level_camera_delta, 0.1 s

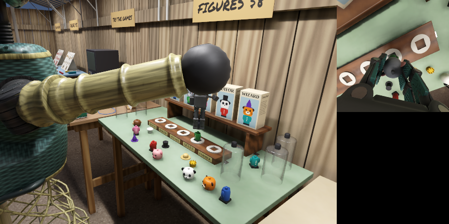R 151 383 977, 0 100 1, -13 1 -99, 42. Base. Camera 505, 1 32 95, 100 -2 0

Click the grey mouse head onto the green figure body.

R499503500500501500490 B500500500
